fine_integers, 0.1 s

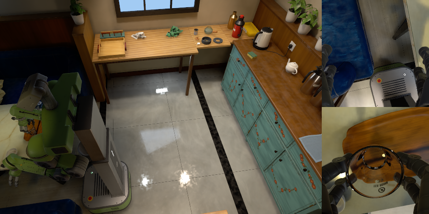R 527 -339 854, 13 -5 -99, -20 -98 2, 60, tips 19 -39 146, 18 37 147, -18 38 146, -18 -39 147. L 459 96 904, 33 -9 -94, -26 -97 0, 126, tips 18 74 147, 18 -74 147, -18 -74 147, -18 74 147. Base. Camera -444 775 2312, -9 -63 -77, -99 14 0
52678,-33897,85401,30864,-3152,2046,5968,1893,-3855,14612,1842,3713,14657,-1842,3768,14650,-1842,-3925,14661,45851,9614,90370,30226,-3929,5343,12610,1842,7398,14659,1842,-7404,14656,-1842,-7403,14656,-1842,7405,14655,0,0,0

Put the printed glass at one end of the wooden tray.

52560,-33848,85241,30873,-3163,2114,4491,1844,-2766,14517,1842,1887,14323,-1842,1816,14291,-1842,-1880,14325,45779,9632,90409,30226,-3929,5339,12610,1842,7402,14656,1842,-7410,14652,-1842,-7410,14652,-1842,7410,14652,14,8,2
